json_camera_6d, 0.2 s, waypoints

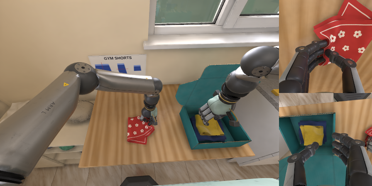R 331 116 531, 7 65 75, -100 10 1, 33, tips 0 -26 145, 23 25 147, 0 25 147, -23 25 147. L 53 176 733, -3 68 73, -97 15 -17, 0, tips 0 7 142, 23 -5 145, 0 -11 146, -23 -6 144. Base. Camera 716, 0 -66 -75
{"right": {"position": [0.331, 0.116, 0.531], "rotation": [0.066, 0.751, -0.657, -0.995, 0.095, 0.009], "gripper": 0.033, "thumb": [0.000, -0.026, 0.145], "index": [0.023, 0.025, 0.147], "middle": [0.000, 0.025, 0.147], "ring": [-0.023, 0.025, 0.147]}, "left": {"position": [0.053, 0.176, 0.733], "rotation": [0.222, 0.721, -0.656, -0.975, 0.145, -0.171], "gripper": 0.000, "thumb": [0.000, 0.007, 0.142], "index": [0.023, -0.005, 0.145], "middle": [0.000, -0.011, 0.146], "ring": [-0.023, -0.006, 0.144]}, "base": [0.000, 0.000, 0.000]}

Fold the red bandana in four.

{"right": {"position": [0.331, 0.116, 0.531], "rotation": [0.066, 0.751, -0.657, -0.995, 0.095, 0.009], "gripper": 0.033, "thumb": [0.000, -0.026, 0.145], "index": [0.023, 0.025, 0.147], "middle": [0.000, 0.025, 0.147], "ring": [-0.023, 0.025, 0.147]}, "left": {"position": [0.046, 0.171, 0.726], "rotation": [0.201, 0.726, -0.658, -0.979, 0.132, -0.154], "gripper": 0.000, "thumb": [0.000, 0.003, 0.140], "index": [0.023, -0.005, 0.145], "middle": [0.000, -0.005, 0.144], "ring": [-0.023, -0.006, 0.144]}, "base": [0.000, 0.000, 0.000]}
